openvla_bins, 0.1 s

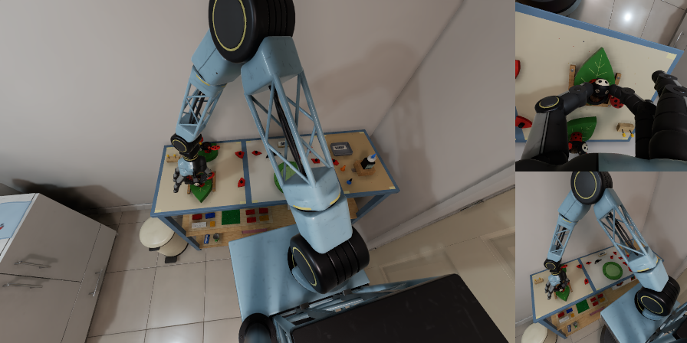R -290 43 929, -12 58 80, -95 15 -26, 25, tips 0 -25 176, 30 95 176, 0 23 177, -30 94 177. Camera 1773, 0 -55 -83

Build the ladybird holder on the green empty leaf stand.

128 129 130 128 128 128 17 128 128 128 128 128 128 128 128 128 128 128 128
